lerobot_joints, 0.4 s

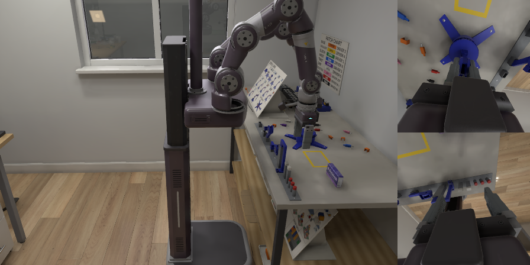R joints 8 17 25 122 0 16 -8, 344 -230 191, 0 0 -100, 0 -100 0, 94. L joints -8 46 22 81 1 30 -82, 500 126 118, 0 -1 -100, -100 -1 0, 23. Torso joints 797. Base. Camera -69 -1304 725, 1 91 -42, 100 -2 -1
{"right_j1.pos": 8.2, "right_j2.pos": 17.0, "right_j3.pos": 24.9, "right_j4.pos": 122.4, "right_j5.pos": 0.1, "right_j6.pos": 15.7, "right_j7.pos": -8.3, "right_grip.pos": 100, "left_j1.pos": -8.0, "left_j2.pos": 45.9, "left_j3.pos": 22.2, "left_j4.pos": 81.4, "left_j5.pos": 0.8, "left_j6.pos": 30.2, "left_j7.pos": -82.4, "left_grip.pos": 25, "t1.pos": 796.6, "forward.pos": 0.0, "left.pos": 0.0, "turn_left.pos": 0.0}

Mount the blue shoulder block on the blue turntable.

{"right_j1.pos": 8.2, "right_j2.pos": 17.0, "right_j3.pos": 24.9, "right_j4.pos": 122.4, "right_j5.pos": 0.1, "right_j6.pos": 15.7, "right_j7.pos": -8.3, "right_grip.pos": 100, "left_j1.pos": -8.1, "left_j2.pos": 45.9, "left_j3.pos": 22.3, "left_j4.pos": 81.5, "left_j5.pos": 0.5, "left_j6.pos": 30.1, "left_j7.pos": -82.0, "left_grip.pos": 36, "t1.pos": 796.5, "forward.pos": 0.0, "left.pos": 0.0, "turn_left.pos": 0.0}
